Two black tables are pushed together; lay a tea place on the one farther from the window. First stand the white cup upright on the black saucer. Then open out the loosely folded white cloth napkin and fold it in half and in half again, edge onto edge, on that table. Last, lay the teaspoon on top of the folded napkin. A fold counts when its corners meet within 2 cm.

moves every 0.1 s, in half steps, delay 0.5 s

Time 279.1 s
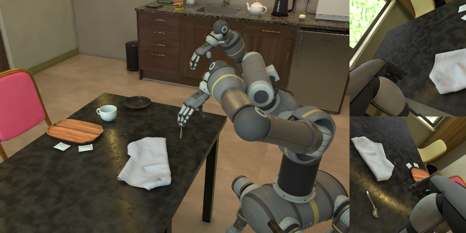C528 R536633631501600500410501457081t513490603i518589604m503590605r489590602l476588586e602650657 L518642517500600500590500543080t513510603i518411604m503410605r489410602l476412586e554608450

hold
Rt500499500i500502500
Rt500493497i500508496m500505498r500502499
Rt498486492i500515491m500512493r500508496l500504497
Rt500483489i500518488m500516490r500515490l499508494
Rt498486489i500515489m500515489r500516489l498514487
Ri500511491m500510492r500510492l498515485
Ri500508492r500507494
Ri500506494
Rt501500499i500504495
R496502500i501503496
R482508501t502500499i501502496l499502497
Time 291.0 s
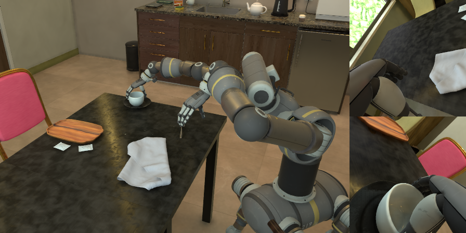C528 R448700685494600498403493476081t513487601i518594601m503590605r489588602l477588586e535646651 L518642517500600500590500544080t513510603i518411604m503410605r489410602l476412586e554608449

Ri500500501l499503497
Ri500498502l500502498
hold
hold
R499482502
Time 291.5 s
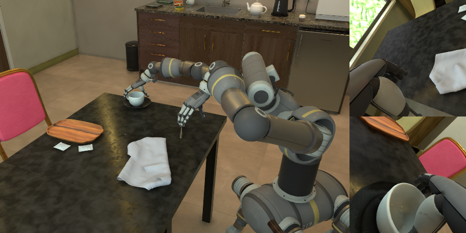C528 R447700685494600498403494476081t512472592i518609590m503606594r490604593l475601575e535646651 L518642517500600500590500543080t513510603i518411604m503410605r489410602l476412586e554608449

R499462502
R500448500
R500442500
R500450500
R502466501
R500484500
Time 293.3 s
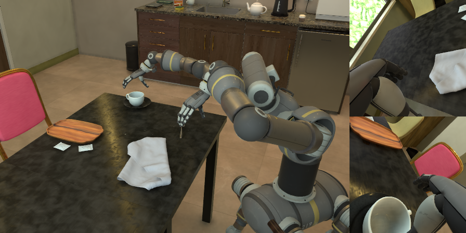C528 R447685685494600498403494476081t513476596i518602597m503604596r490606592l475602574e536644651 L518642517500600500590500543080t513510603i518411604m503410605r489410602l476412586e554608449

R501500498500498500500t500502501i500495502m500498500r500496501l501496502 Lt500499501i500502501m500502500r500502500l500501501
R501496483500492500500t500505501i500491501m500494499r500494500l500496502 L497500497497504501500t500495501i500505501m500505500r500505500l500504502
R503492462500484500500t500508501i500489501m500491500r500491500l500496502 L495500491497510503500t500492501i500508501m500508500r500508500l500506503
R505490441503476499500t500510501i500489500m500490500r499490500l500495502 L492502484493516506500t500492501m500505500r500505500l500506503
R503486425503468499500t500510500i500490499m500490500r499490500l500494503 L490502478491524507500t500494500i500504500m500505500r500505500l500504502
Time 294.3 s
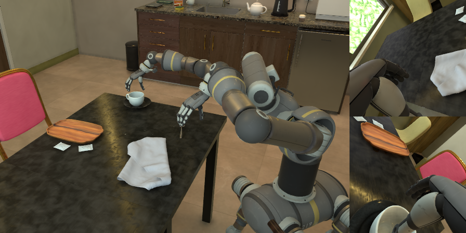C528 R448683673495600498409495459063t513500606i518573605m503578605r489577602l478577591e541643653 L516642514496600495595505532069t513501605i518420605m503418605r490418602l477419589e556610446

R504496428501464498500t500511499i500494499m500496499 L486502477487530510500
R503498432500466500500t500499500i500499500m500499500l500499500 L488502478488532508500m500499500
R503502432500466500500t500501500m500499500 L488504478488532508500
R504504434501464498500t500501500 L488504478489530511500t500501500
R502504438501464498500 L488502478489530511500
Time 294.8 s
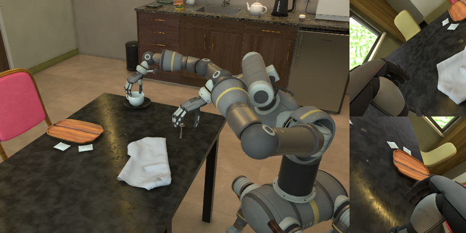C528 R449680651497600498428497431046t513508605i518566605m503567605r489567602l477569592e540642653 L512643507484598486599516502057t513493605i518425606m503423605r490421602l477420590e560618436

R502504438500464500500t500502500 L488502478487532510500
R504504439500466500500 L488502478487532510500
R503504441500466500500 L490502478488530508500
R503504441500464500500 L488502478488530508500e533514473
R503504441501464498500 L488504478489530511500
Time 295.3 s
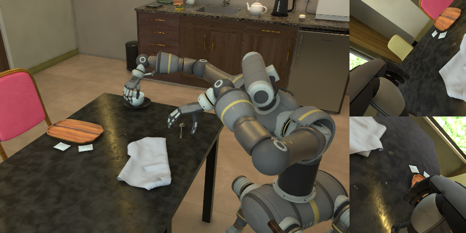C528 R450680635498600498452498412041t513512605i518565605m503566605r489566602l477568592e535643651 L508643501472594482594523473065t512500604i518422605m503422605r490421602l477420590e567624427

R503504441503466499500 L489502476489530511500
R503504441502466501500 L489504476487532510500
R503504441500466500500 L488502478487532510500
R501506440500466500500e464500472 L488502478488532508500
R501506440500464500500 L489504476488532508500
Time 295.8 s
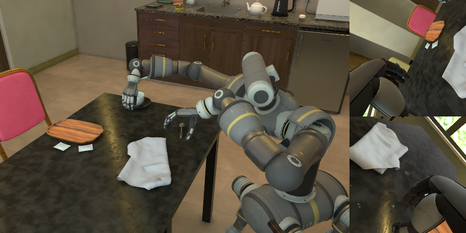C528 R451681616499600498488498401040t513513605i518565605m503566605r489566602l477568592e528645646 L504644494457588482577526442065t512500604i518422605m503422605r490421602l477420590e575629420

R504502439500464500500 L487504475487530510500
R504504439502466501500 L487502475487530510500
R502508438502466501500 L487502475487532510500
R503512436501466498500 L486504472487532510500e510512496
R505520437501466498500 L484504472487530510500e508512497
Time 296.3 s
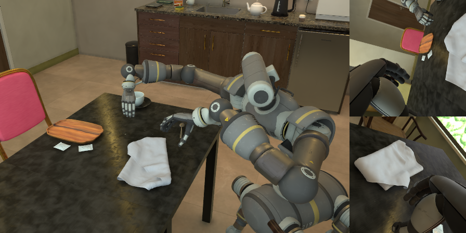C528 R451683601499600499518499402040t513513605i518565605m503566605r489566602l477568592e519646639 L500644489446583487556524421065t512500604i518422605m503422605r490421602l477420590e582635415

R503528441500468500500 L486504472487530510500e500516500
R503538447500472500500 L486504472487530510500e496518500
R502544453500478500500 L485504474490528509500
R502540464500482500500 L490500483492520508500
R500532474500486500500 L495500491494512504500
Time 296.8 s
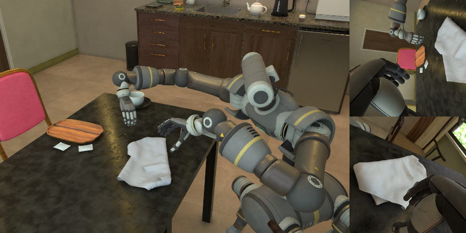C528 R452685584500600500549500413040t513513605i518565605m503566605r489566602l477568592e509648628 L496645482435576495528518406065t512500604i518422605m503422605r490421602l477420590e585639413

R502518486 L498500495496506500500
R502508496500498500500 L497502497497504501500
hold
hold
L500500500
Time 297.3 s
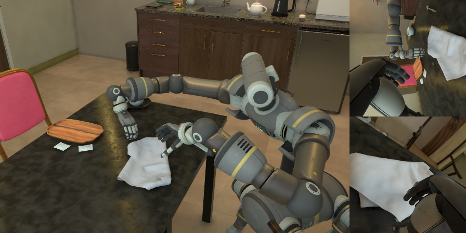C528 R453695571500600500568500426040t513513605i518565605m503566605r489566602l477568592e504652619 L493645476429571505504510401065t512500604i518422605m503422605r490421602l477420590e584643413

hold
R500502500
R499518497
R500534496
R500544494
R500544494
